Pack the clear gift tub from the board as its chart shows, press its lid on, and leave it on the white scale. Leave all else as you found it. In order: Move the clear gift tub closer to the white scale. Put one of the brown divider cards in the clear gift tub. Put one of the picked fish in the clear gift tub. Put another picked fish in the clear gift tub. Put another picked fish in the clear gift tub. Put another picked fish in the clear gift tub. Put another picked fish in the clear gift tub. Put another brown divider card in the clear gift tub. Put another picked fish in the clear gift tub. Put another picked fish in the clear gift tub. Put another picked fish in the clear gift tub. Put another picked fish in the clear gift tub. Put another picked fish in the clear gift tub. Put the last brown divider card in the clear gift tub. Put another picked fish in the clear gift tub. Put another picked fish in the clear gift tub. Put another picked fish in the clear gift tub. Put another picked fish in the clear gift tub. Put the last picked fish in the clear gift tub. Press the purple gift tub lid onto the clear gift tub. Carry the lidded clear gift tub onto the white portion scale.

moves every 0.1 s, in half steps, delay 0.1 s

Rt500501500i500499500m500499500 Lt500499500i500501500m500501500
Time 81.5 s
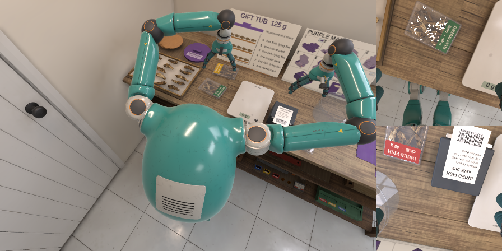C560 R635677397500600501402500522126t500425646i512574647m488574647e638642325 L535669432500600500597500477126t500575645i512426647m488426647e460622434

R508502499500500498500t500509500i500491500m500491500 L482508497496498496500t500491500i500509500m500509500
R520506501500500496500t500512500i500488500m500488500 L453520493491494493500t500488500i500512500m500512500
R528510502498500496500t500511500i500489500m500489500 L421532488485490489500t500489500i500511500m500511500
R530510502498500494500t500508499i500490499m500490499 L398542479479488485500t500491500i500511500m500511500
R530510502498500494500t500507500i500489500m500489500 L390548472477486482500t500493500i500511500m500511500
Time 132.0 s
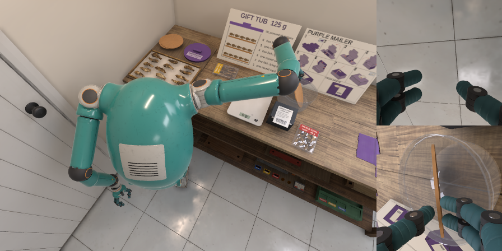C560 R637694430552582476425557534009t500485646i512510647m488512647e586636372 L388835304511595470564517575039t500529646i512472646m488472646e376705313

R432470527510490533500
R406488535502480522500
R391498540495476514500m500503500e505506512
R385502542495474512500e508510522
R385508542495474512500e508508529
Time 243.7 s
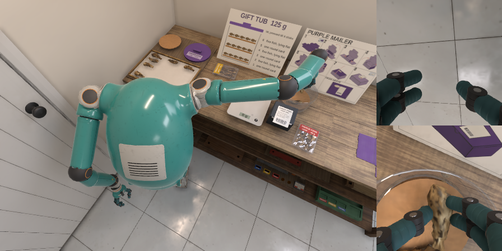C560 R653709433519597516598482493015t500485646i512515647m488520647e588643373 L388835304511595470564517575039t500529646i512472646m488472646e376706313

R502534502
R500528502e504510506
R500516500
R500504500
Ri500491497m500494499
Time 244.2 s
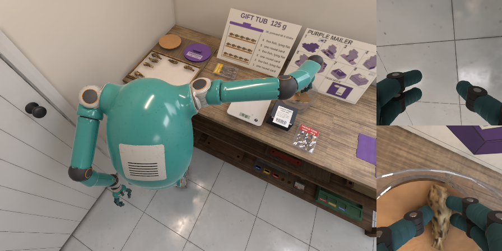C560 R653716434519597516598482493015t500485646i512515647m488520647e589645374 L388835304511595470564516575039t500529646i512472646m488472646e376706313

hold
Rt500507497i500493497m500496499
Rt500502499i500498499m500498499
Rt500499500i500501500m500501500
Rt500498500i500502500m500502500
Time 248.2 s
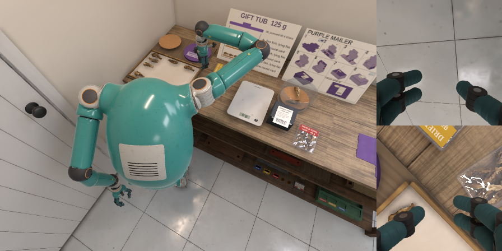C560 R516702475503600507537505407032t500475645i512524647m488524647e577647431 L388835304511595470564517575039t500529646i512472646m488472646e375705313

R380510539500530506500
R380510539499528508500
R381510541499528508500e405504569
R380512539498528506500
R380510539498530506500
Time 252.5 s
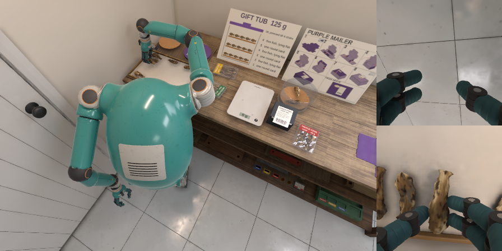C560 R433711499492600503468501405018t500480646i512516647m488516647e506656467 L388835304511595470564516575039t500529646i512472646m488472646e375705313

R625488457500510498500t500508497i500497498m500494498
R627490457500510498500t500511496i500495498m500492497e624484471
R627490459498510498500e623484459
R625490459498510498500i500493498e617488450
R625490459498510498500e616490438
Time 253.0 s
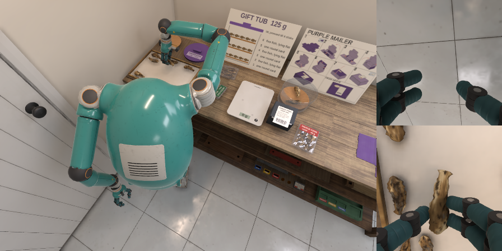C560 R466706489494600506459502409015t500482645i512515647m488514647e540652461 L388835304511595470564516575039t500529646i512472646m488472646e376706313

R625488457500510498500e611486426
R625490457500510498500
R625488459500510498500
R626488461500512498500
R624488461500510498500
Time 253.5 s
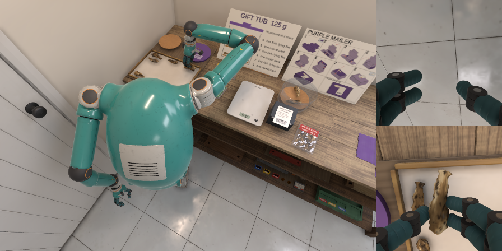C560 R500704478495600507451504413015t500482645i512515647m488514647e570649440 L388835304511595470564516575039t500529646i512472646m488472646e376706313

R623490459500510498500
R623490459500510498500
R625488459500510498500
R625488459500510498500
R625488459500512498500
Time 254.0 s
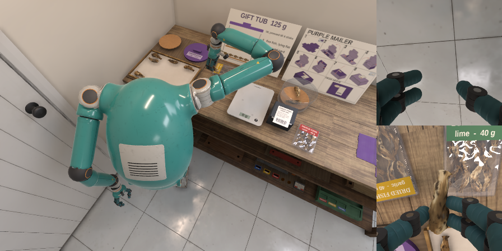C560 R534700467497600508443505418015t500482645i512515647m488514647e587644408 L388835304511595470564516575039t500529646i512472646m488472646e376705313

R625488459502510498500e504482389
R625488459502510498500
R624488461502510500500
R623490459500510498500
R623490459502510498500
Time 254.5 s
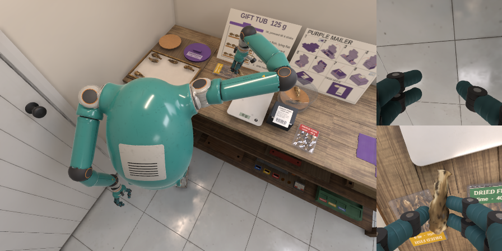C560 R569697457498599510435506424015t500482645i512515647m488514647e588639379 L388835304511595470564517575039t500529646i512472646m488472646e376705313

R625490459502512498500e488498451
R625488459502512498500e491502465
R625490459502510498500e494502478
R625494459502510498500e497502488
R625498459502510498500e502504500
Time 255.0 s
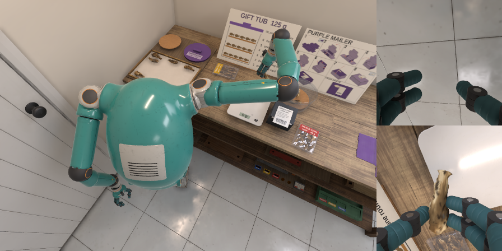C560 R603694446500599512428508431015t500482645i512515647m488514647e585638367 L388835304511595470564516575039t500529646i512472646m488472646e376706313

R626500461502510498500e505504512
R622502461502510498500e508506522
R614502464500510496500e510508531
R590502472500508496500e510508533
R561502482
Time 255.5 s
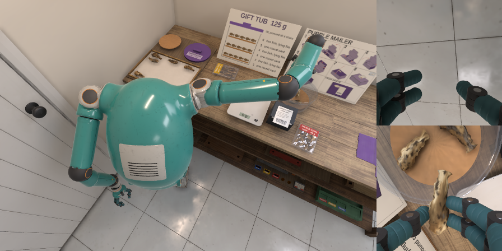C560 R633694436501599513422509438015t500482645i512515647m488514647e587640371 L388835304511595470564516575039t500529646i512472646m488472646e376705313

R529500492500502498500
R510500499
hold
hold
hold
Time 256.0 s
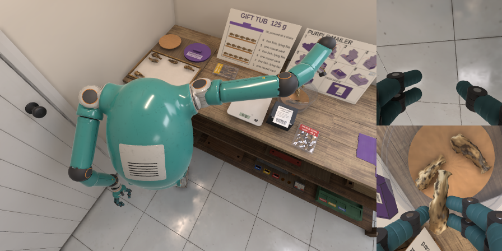C560 R644695432503599513420510440015t500482645i512515647m488514647e588641375 L388835304511595470564516575039t500529646i512472646m488472646e376706313

hold
R498526504
R496554506
R494566506502502500500
R494566506
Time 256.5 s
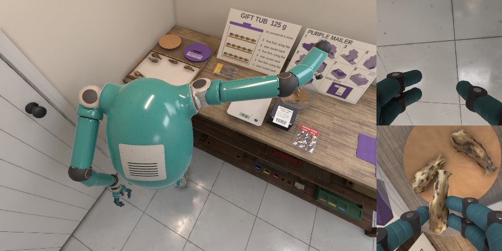C560 R644702434503599513420510440015t500482645i512515647m488514647e588641375 L388835304511595470564517575039t500529646i512472646m488472646e376705313

R496554504
R498542504
R498534504
R498528502e504510504
R500516500
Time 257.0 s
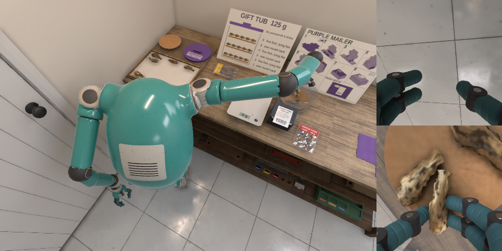C560 R643714435503599514420511441015t500482645i512515647m488514647e589642376 L388835304511595470564517575039t500529646i512472646m488472646e376706313

hold
R500500500
hold
hold
Rt500506498i500495498m500494498
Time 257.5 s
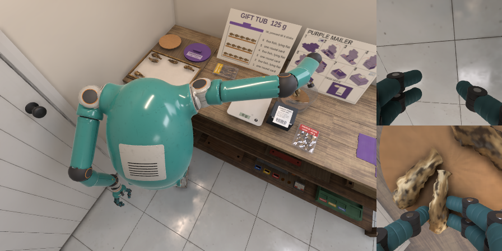C560 R643716435503599514420511441015t500482645i512515647m488514647e589643376 L388835304511595470564516575039t500529646i512472646m488472646e376706313

Rt500502499i500498499m500498499
Rt500499500i500501500m500501500
Rt500498500i500502500m500502500
Rt500497500i500504500m500504500
Rt500496500i500505500m500504500
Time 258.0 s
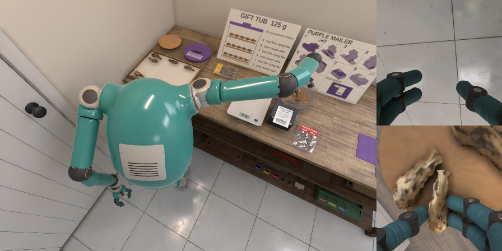C560 R643716435503599514420511441019t500480645i512516647m488516647e589643376 L388835304511595470564516575039t500529646i512472646m488472646e376706313

Rt500493500i500508500m500509500
Rt500496500
hold
hold
R500496500
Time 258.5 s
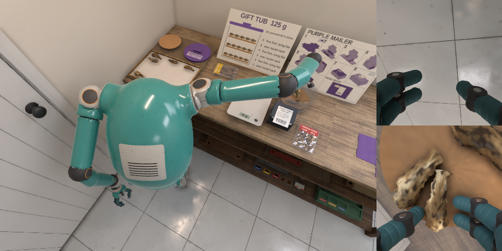C560 R643716435503599514420511441033t500474645i512524647m488524647e589643376 L388835304511595470564516575039t500529646i512472646m488472646e376706313

R500476500
R500452498
R502428494
R498416494
R467424508498496502500
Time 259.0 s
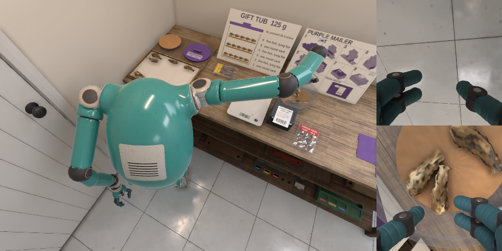C560 R643704434503599514420511441033t500474645i512525647m488525647e588642374 L388835304511595470564516575039t500529646i512472646m488472646e376706313

R429444523498494502500e492490474
R398468537498494502500e492496469
R383486546498492502500e495496480
R377496549498490504500e495496490
R377500549500492504500e500500500
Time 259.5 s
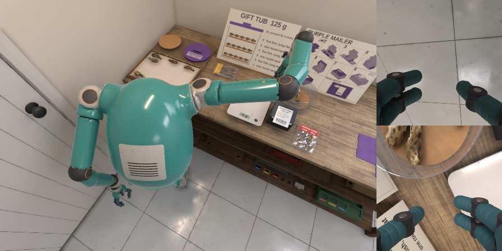C560 R620693442501599513424509436033t500474645i512525647m488525647e586639368 L388835304511595470564516575039t500529646i512472646m488472646e376705313

R375504549500492504500
R375508549498490504500
R375512549498490504500
R375512549500492506500
R377512549500492506500e512510555
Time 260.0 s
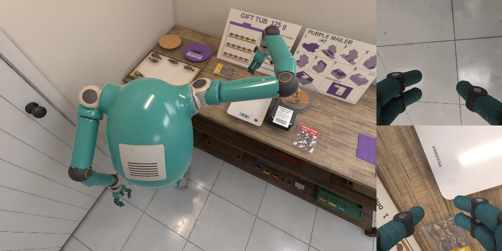C560 R589694454499599512428508431033t500474645i512525647m488525647e587638372 L388835304511595470564516575039t500529646i512472646m488472646e376705313

R377512549498492504500e513514569
R377512549498490504500e508510580
R377512549500490504500e504514588
R377512547500492504500
R377510549500492502500
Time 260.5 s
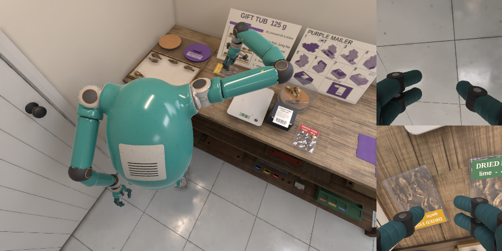C560 R552698468494599511434505425033t500474645i512525647m488525647e589641392 L388835304511595470564516575039t500529646i512472646m488472646e376706313

R379512549500492502500
R377512549500492504500
R377512549500490504500
R377512547500490504500
R377512549500492504500e437516607
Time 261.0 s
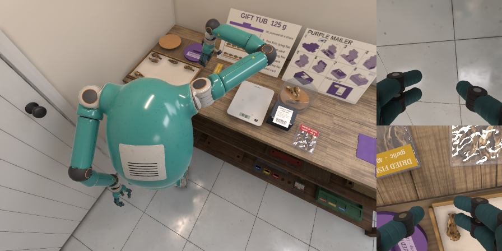C560 R522701479492599510440503420033t500474645i512525647m488525647e582646423 L388835304511595470564517575039t500529646i512472646m488472646e375706313

R377510549502492504500e425512602
R379512547502492502500e420512592
R379512547500492502500e410514587
R377512549500492504500e405512577
R377512549502492504500
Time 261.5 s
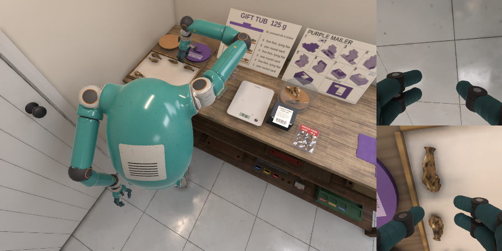C560 R485704493488599509447501415033t500474645i512525647m488525647e560650450 L388835304511595470564516575039t500529646i512472646m488472646e375706313

R377512549502490504500
R379514547502490504500
R381512547502492504500
R389510544502492502500
R412508534502494502500
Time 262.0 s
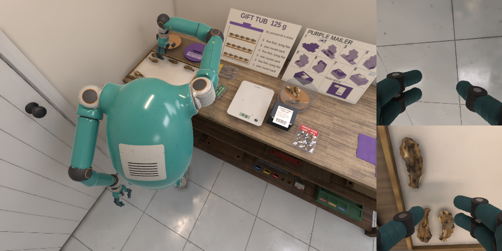C560 R455707504485599508453500412033t500474645i512525647m488525647e530654465 L388835304511595470564517575039t500529646i512472646m488472646e375706313

R442504524502496502500
R471500514
hold
hold
hold
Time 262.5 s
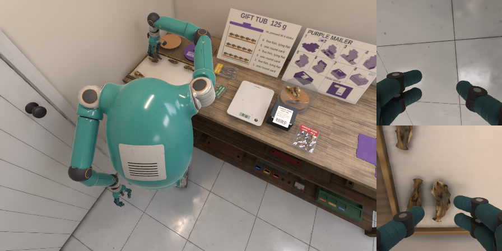C560 R441708510484598508456500410033t500474645i512525647m488525647e514656467 L388835304511595470564516575039t500529646i512472646m488472646e376706313

hold
R484522501500502502500t500496500i500504500m500504500
R470542500t500495500i500505500
R472548498500502502500t500496500
R484540499
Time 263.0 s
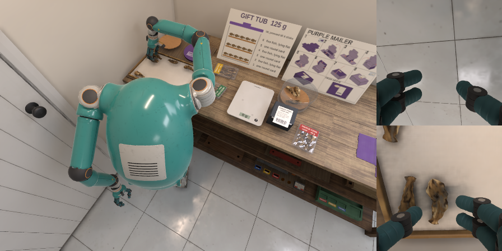C560 R437714510483598508455500411040t500471645i512528647m488528647e512658467 L388835304511595470564517575039t500529646i512472646m488472646e376706313

R494526498
R498510496
R498506496
R498510496
R498518498
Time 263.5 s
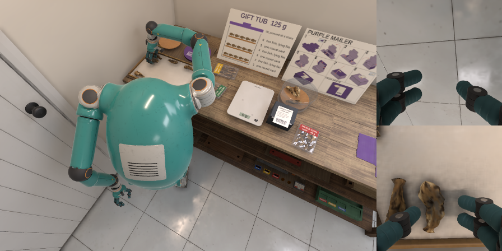C560 R435719509483598509455500411042t500470645i512529647m488529647e510662467 L388835304511595470564516575039t500529646i512472646m488472646e376705313

R500520498
R500514500
hold
hold
Rt500504500i500497501m500495500
Rt500505500i500496501m500494500
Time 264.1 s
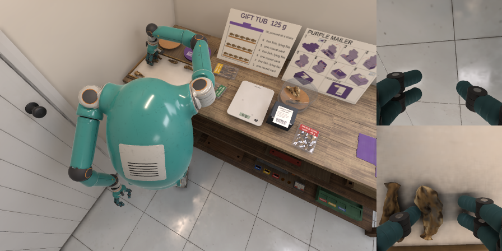C560 R435722509482598508455499411042t500470645i512529646m488529647e510663467 L388835304511595470564516575039t500529646i512472646m488472646e376705313

Rt500505500
Rt500505500i500495500m500494500
Rt500505500i500494500m500494500
Rt500505500m500494500
Rt500505500m500494500
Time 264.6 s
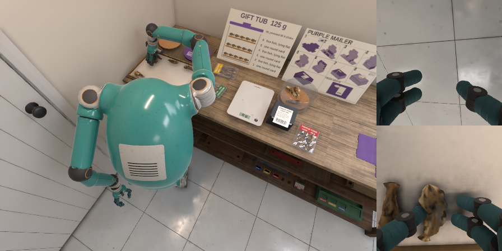C560 R435722508482598508455499411029t500477645i512527647m488520647e510663467 L388835304511595470564516575039t500529646i512472646m488472646e376706313

Rt500505500i500494500m500494500
Rt500505500i500494500m500494500
Rt500505500m500494499
Rt500499500i500493499m500499499
Ri500493499
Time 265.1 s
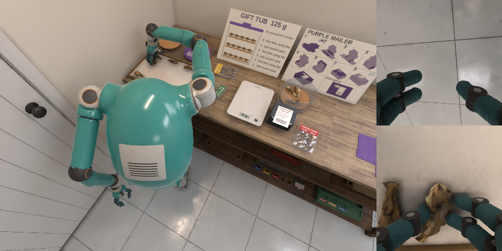C560 R435722508482598508455499411020t500482646i512526647m488515648e510663467 L388835304511595470564516575039t500529646i512472646m488472646e376706313

Ri500493499
Ri500494500
hold
Rt500501500i500494500
Ri500494500
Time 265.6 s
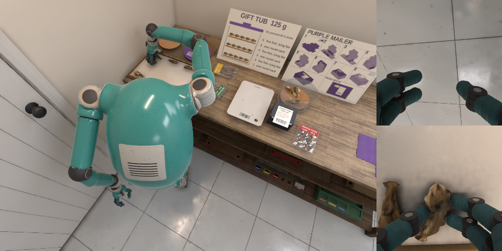C560 R435722508482598508455499411020t500480646i512521647m488515647e510663467 L388835304511595470564516575039t500529646i512472646m488472646e376705313

Ri500493499
R504506504i500493499
Ri500493499
Ri500494500
Ri500494500
